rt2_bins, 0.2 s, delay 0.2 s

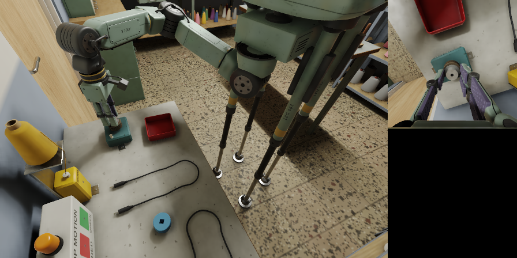R 669 -199 95, 1 0 -100, 64 77 0, 34. Base. Camera 751 319 530, -43 -51 -74, -77 64 1

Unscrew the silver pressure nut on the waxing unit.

0 128 128 127 129 128 44 184 128 128 128
